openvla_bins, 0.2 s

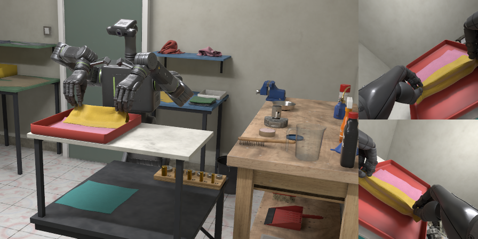R -392 -64 1702, 3 100 2, -27 3 -96, 0, tips 14 41 125, 22 50 126, 3 50 125, -13 47 122, -28 49 109. L -223 -43 1646, -22 97 10, 34 -2 94, 0, tips 16 -45 122, 22 -57 125, 4 -54 124, -12 -52 122, -28 -54 110. Base. Camera 767, 3 -97 -25

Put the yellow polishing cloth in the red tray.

130 131 132 131 128 128 1 128 128 128 128 128 128 128 128 128 128 128 128 128 128 128 129 132 133 132 128 127 0 128 128 128 128 128 128 128 128 128 128 128 128 128 128 128 128 128 128
